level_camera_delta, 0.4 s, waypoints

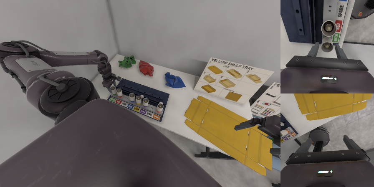R 449 402 50, 0 100 0, 72 0 -69, 110. L -225 619 450, 0 100 0, -39 0 -92, 56. Base. Head 44 57. Camera 1542, 0 84 54, 100 0 0

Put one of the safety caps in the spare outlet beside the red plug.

R501500499500500500500 L554469494500500500469 B500500500 E499500
